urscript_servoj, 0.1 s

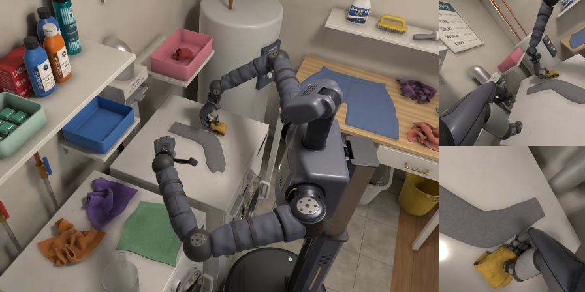R joints -48 103 12 89 103 -43 -7, 400 -540 882, -43 -7 -90, 89 13 -44, 17, tips 15 31 124, 21 63 125, 4 63 125, -12 58 122, -27 60 109. L joints 79 21 -79 87 107 -38 -31, 540 -123 1092, 6 -43 -90, -12 89 -44, 41, tips 15 -19 124, 21 -75 126, 4 -75 126, -13 -75 122, -28 -78 110. Torso joints 745. Base. Camera 334 937 2224, 1 -70 -71, -100 -8 6
servoj([-0.8347, 1.7975, 0.2036, 1.5572, 1.7932, -0.7467, -0.1271]) # right
rq_move(209) # right
set_thumb([0.015, 0.031, 0.124]) # right
set_index([0.021, 0.063, 0.125]) # right
set_middle([0.004, 0.063, 0.125]) # right
set_ring([-0.012, 0.058, 0.122]) # right
set_little([-0.027, 0.060, 0.109]) # right
servoj([1.3870, 0.3685, -1.3813, 1.5151, 1.8666, -0.6636, -0.5364]) # left
rq_move(146) # left
set_thumb([0.015, -0.019, 0.124]) # left
set_index([0.021, -0.075, 0.126]) # left
set_middle([0.004, -0.075, 0.126]) # left
set_ring([-0.013, -0.075, 0.122]) # left
set_little([-0.028, -0.078, 0.110]) # left
set_torso([0.745])
set_base([0.000, 0.000, 0.0000])

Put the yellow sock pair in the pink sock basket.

servoj([-0.8551, 1.8153, 0.2148, 1.5452, 1.8163, -0.7573, -0.1351]) # right
rq_move(207) # right
set_thumb([0.015, 0.030, 0.124]) # right
set_index([0.021, 0.064, 0.125]) # right
set_middle([0.004, 0.064, 0.125]) # right
set_ring([-0.012, 0.059, 0.122]) # right
set_little([-0.027, 0.061, 0.109]) # right
servoj([1.3864, 0.3681, -1.3808, 1.5138, 1.8674, -0.6642, -0.5379]) # left
rq_move(145) # left
set_thumb([0.015, -0.018, 0.124]) # left
set_middle([0.004, -0.075, 0.125]) # left
set_little([-0.028, -0.077, 0.109]) # left
